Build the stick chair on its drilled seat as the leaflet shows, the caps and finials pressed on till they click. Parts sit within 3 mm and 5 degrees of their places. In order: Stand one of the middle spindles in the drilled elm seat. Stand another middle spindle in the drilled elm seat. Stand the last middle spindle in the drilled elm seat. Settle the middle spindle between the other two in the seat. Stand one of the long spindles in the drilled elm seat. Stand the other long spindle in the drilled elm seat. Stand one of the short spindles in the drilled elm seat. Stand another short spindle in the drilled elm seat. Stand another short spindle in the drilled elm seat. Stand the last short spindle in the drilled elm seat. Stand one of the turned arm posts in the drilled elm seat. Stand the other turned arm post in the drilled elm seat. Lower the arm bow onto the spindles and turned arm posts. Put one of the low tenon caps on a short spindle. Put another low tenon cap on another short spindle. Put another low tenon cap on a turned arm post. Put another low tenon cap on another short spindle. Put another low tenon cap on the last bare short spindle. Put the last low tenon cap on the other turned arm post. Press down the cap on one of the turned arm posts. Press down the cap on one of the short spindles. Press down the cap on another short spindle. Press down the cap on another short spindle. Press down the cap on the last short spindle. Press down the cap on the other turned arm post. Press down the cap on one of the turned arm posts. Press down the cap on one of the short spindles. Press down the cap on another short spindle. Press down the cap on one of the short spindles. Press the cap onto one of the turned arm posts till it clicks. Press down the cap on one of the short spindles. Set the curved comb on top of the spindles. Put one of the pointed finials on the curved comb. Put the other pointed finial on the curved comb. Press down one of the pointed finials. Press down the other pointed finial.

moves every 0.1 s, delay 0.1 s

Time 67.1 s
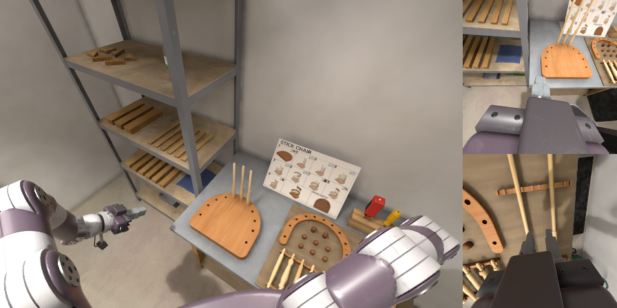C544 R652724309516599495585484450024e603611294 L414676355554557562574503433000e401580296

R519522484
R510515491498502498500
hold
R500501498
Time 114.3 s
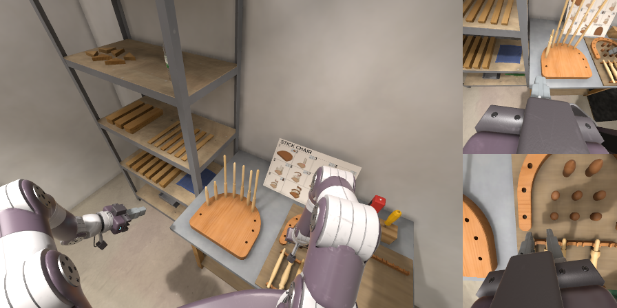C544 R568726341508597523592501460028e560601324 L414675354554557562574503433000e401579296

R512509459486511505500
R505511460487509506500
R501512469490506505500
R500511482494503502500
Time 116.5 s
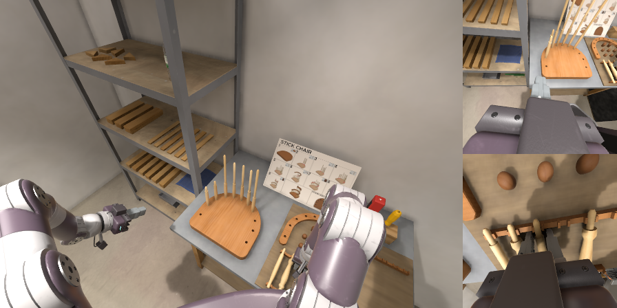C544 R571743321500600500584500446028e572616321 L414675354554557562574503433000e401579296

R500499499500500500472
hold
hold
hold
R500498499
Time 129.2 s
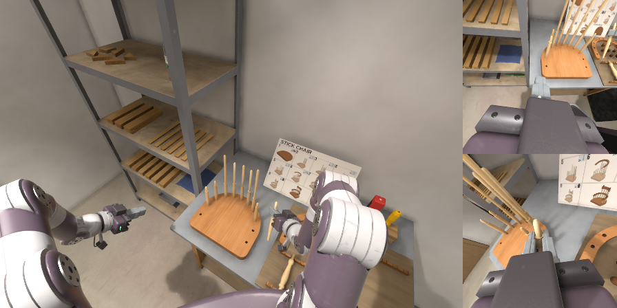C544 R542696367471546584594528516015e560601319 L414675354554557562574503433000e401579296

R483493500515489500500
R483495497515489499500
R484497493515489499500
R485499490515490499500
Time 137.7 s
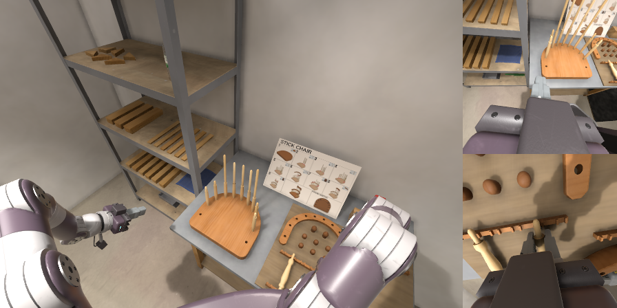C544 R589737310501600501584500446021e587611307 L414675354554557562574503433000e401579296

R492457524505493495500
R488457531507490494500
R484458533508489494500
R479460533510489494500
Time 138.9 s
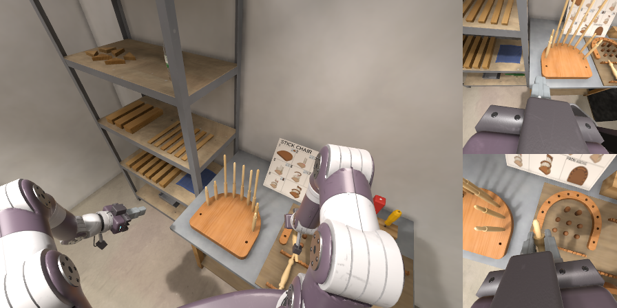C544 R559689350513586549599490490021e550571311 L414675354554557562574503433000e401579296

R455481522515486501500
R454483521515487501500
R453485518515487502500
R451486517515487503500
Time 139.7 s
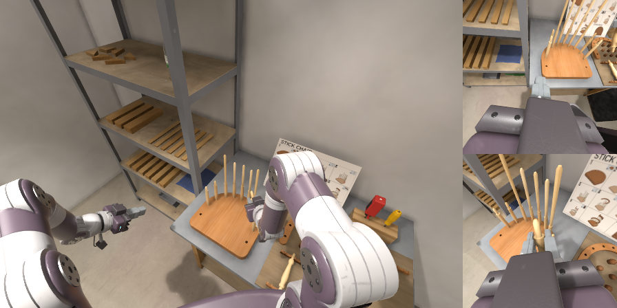C544 R517677367485556581597491524021e529575311 L414675354554557562574503433000e402579296

R447500510514488507500
R447504509514488508500
R447509510514489508500
R448513510513490509500
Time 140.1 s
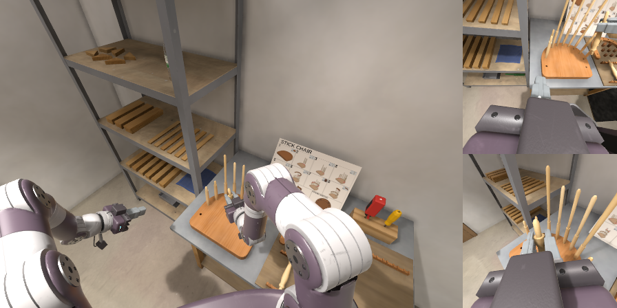C544 R494678373467535587592494538021e518587314 L414675354554557562574503433000e402579296

R450517510513490509500
R453521511512491509500
R456525513511493509500
R460527515509494508500
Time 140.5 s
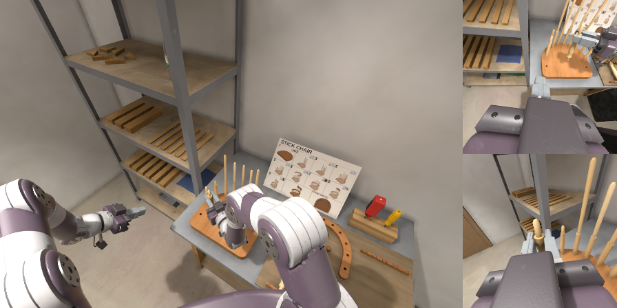C544 R472686379452512587587497549021e508609316 L415675354554557562574503433000e402579296

R467525518506495506500
R475522520504497504500
R485517515
R494511508
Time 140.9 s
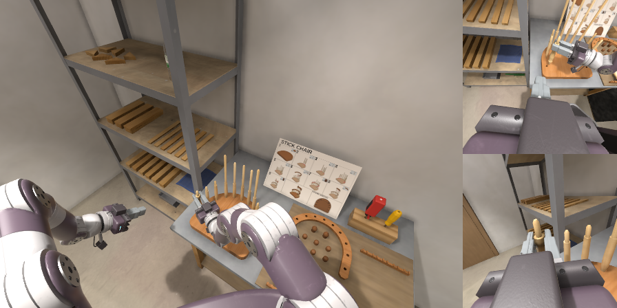C544 R458697388447500585585500553021e503632317 L415675354554557562574503433000e402578296

R499505502
hold
R501499500
hold
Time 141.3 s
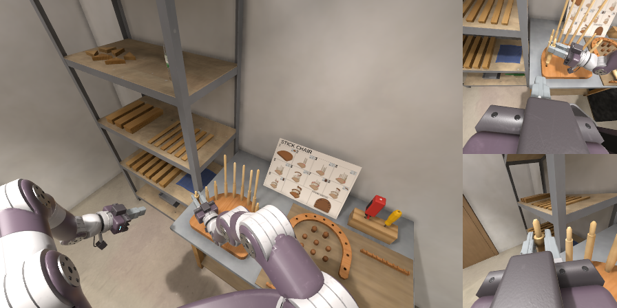C544 R457699389447500585585500553021e503636317 L415675354554557562574503433000e402578296

hold
R502502499
R503506498
R503508498
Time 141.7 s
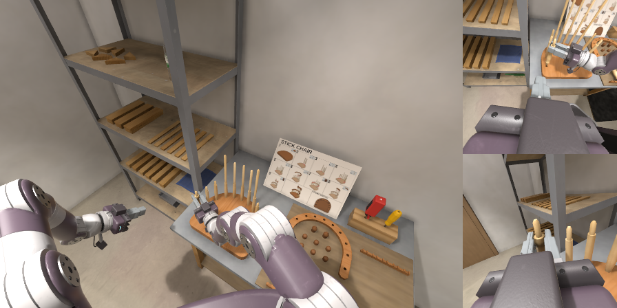C544 R457700390447500585585500553021e503637317 L415675354554557562574503433000e402579296

R502509499
R501512499
R501514499499500500500
R501512499
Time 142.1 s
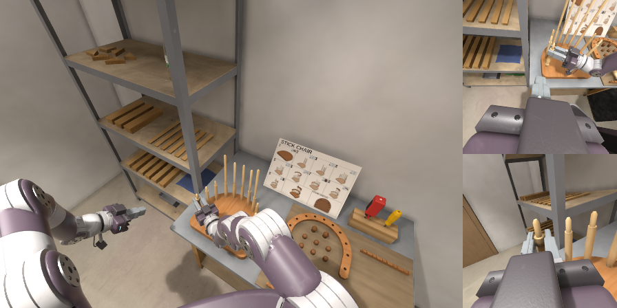C544 R458705390447500585585500553021e504642317 L415675354554557562574503433000e402578296

R502510498
R502505498
hold
R501500499
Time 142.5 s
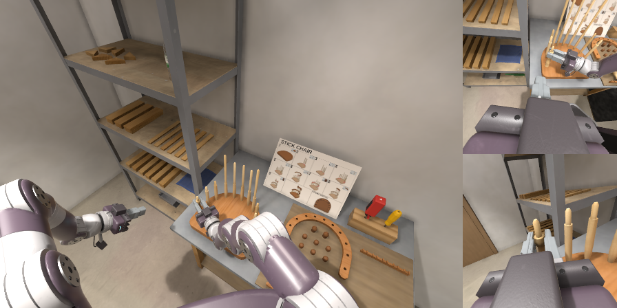C544 R458709390447501585585500553021e504646316 L415675354554557562574503433000e402579296

hold
R501500499500500500513
hold
hold
hold
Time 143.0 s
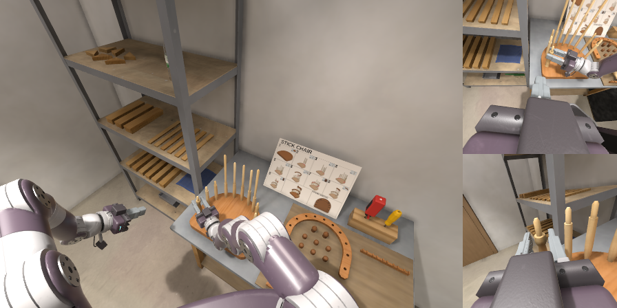C544 R458709389447501585585500553034e504647316 L415675354554557562574503433000e402579296

R502499498
R505498493
R511497487499500500500
R520494480496501499500
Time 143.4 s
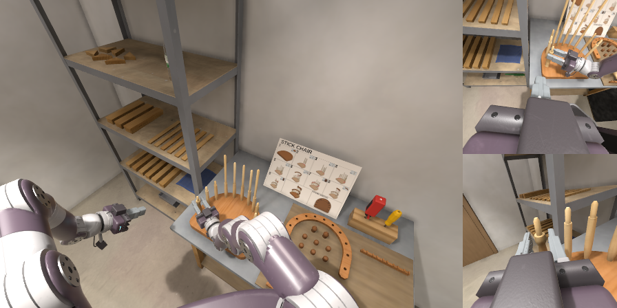C544 R458709388447501585585500553034e504646316 L415675354554557562574503433000e402579296

R528489476494502497500
R534486478490504495500
R538484481486505494500
R540486482484506494500
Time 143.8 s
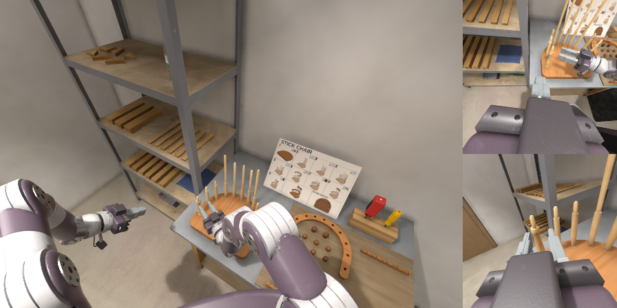C544 R470705379450512586586501550034e506631316 L415675354554557562574503433000e402579296

R540489482484507494500
R539493482484508494500
R539496482484508495500
R539499481484508495500
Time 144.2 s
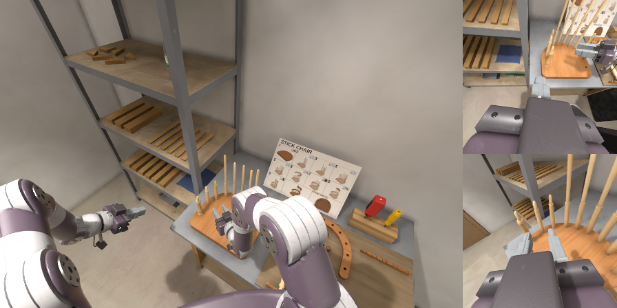C544 R487700370461538584591505541034e512610317 L414675354554557562574503433000e402579296

R539501481484509495500
R539503481484509496500
R539505482484509496500
R538506482484510496500
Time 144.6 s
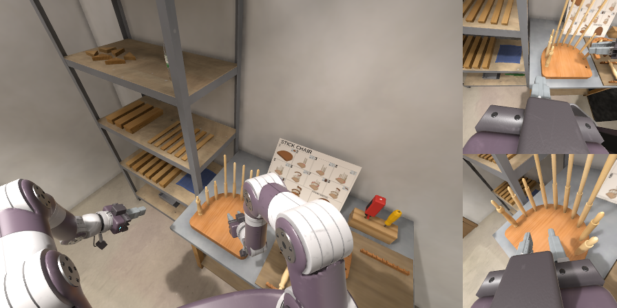C544 R503701362474560576596507528034e519597317 L414675354554557562574503433000e402579296

R537507481485511497500
R536508481485511497500
R536509481484511498500
R535510480484512498500
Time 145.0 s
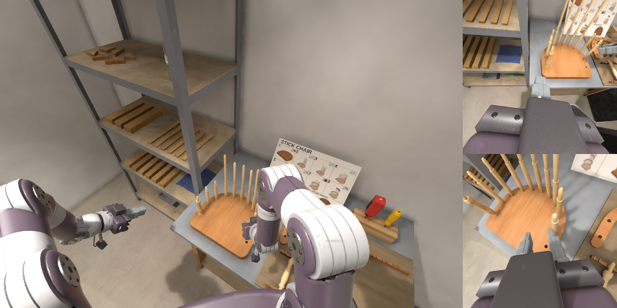C544 R519704353487577563599507511034e526591318 L414675354554557562574503433000e401579296

R534511481485512499500
R534512482485513499500
R533513481485513499500
R531515481486513500500
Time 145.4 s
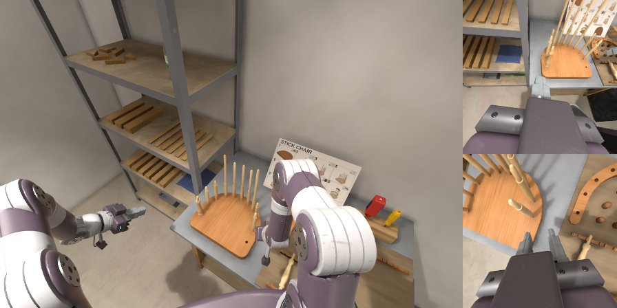C544 R532708346497588547600507494034e535588320 L414675354554557562574503433000e401579296

R531517481486513501500
R531518482486514501500
R530519482487514502500
R529521482487514502500
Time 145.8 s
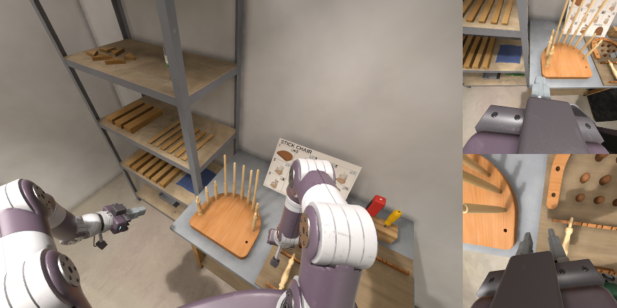C544 R545715338503596528596505474034e545591322 L414675354554557562574503433000e401579296

R528522482487514502500
R525524484489513503500
R521525486490511503500
R514520490493507501500
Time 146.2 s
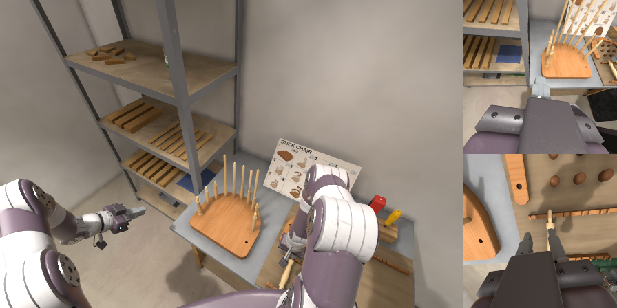C544 R558726330501600506587502451034e557600324 L414675354554557562574503433000e401579296

R506513495497503500500
R502506498
R500502498
hold
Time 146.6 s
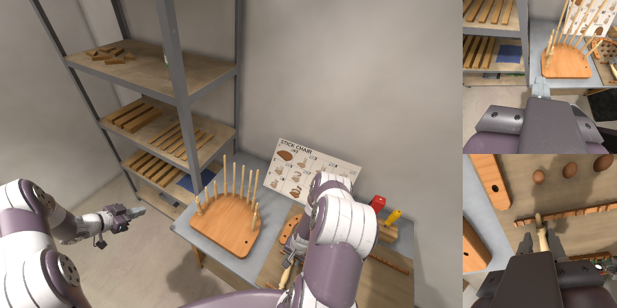C544 R562733327500600500584500446034e561606324 L414675354554557562574503433000e401579296

hold
R501509499
R502519499
R502520499
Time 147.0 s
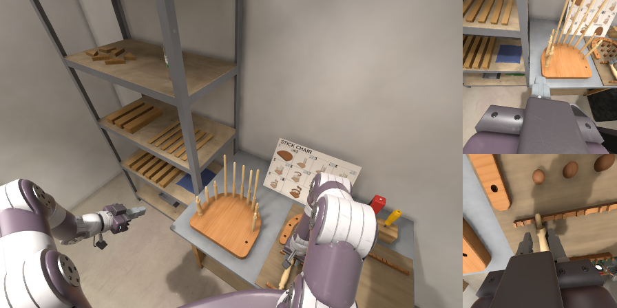C544 R562735327500600500584500446034e561608324 L414675354554557562574503433000e401579296

R501517499
R500509499
R500502499
hold
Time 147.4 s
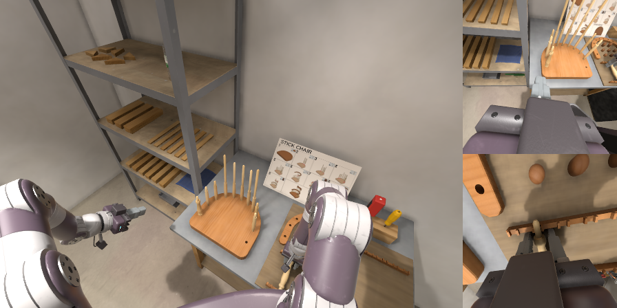C544 R562743327500600500584500446034e561616325 L414675354554557562574503433000e401579296

hold
R500499499500500500466
hold
hold
